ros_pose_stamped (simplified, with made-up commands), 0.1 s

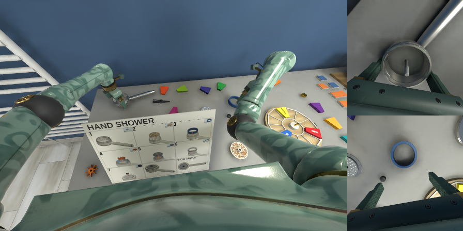R 472 -451 921, 1 0 -100, 29 -96 1, 110. L 605 261 839, 1 0 -100, -77 -64 0, 94. Base. Camera 123 -8 1395, 52 -7 -85, -12 -99 0
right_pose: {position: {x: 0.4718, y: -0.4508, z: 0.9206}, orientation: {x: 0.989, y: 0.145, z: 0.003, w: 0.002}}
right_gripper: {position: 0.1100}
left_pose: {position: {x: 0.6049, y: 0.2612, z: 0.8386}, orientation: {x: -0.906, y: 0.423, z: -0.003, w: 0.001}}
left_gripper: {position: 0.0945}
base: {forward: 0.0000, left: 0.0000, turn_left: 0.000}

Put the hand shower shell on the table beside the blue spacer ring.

right_pose: {position: {x: 0.4717, y: -0.4510, z: 0.9206}, orientation: {x: 0.989, y: 0.145, z: 0.004, w: 0.002}}
left_pose: {position: {x: 0.6055, y: 0.2612, z: 0.8390}, orientation: {x: -0.906, y: 0.423, z: -0.004, w: -0.003}}
left_gripper: {position: 0.1085}
